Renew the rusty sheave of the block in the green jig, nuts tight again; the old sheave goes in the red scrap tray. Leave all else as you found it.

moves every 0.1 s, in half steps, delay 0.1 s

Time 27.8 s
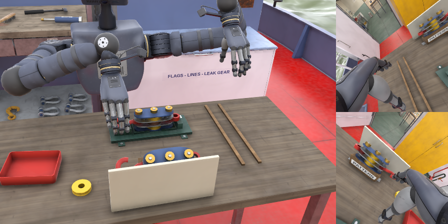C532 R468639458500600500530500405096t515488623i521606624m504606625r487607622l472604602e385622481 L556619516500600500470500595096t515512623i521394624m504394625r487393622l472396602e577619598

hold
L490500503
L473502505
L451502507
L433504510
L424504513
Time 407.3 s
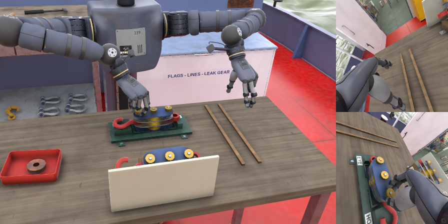C532 R477659501500600501583501444017t513531624i525563626m506562625r490540561l479540555e381587493 L568646509501600498453502588096t516512623i524394624m507394626r490460566l479461560e596603602

R502500500498606500500r500501497l500500498
R502500500500608500500t506526490l500501498
R502500498500608500500e622474501
R500500498500608500500r500501498l500501499
R502500498500608502500e601478516
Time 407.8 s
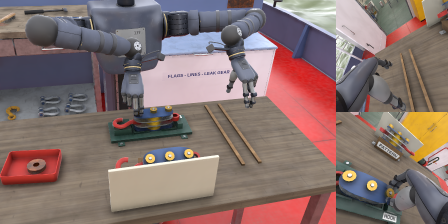C532 R477659501501600500500500400017t513530624i524562626m506561625r490541557l478541552e408584489 L568646509501600498453502588096t516512623i524394624m507394626r490460566l479461560e596603602

R502500498500608502500e589478521
R500498498500608502500
R500498498500608502500e555496515
R500500498502608500500e541492514
R500498498500608500500
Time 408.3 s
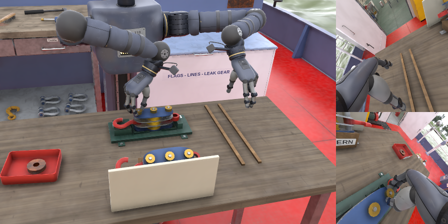C532 R477659501500600499417499444017t513530624i524562626m506561625r490542556l478541551e429581493 L568646509501600498453502588096t516512623i524394624m507394626r490460566l479461560e596603602

R500498496500608498500t508527490r500501499l500501499
R500498496502608498500e494516492
R498498496502610498500
R498498496500610500500
R498498496500608500500
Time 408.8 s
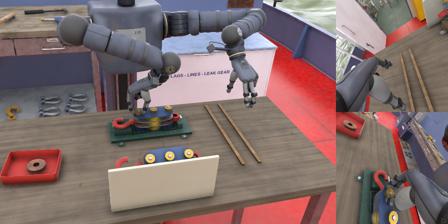C532 R478659501500600500408500539017t513530624i524562626m506561625r490543555l478542551e431584492 L568646509500600498453502588096t516512623i524394624m507394626r490460566l479461560e596603602

R498498496500608498500
R496498496500610498500
R496498498502610498500
R496498498502608498500
R496498498500578498500
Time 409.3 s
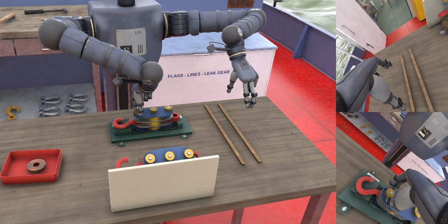C532 R478659501499600500481500598017t513530624i524562626m506561625r490543555l478542550e416586489 L568646509500600498453502588096t516512623i524394624m507394626r490460566l479461560e596603602

R498498498500536498500
Rt511527490i497485495
hold
hold
R496498500500522498500
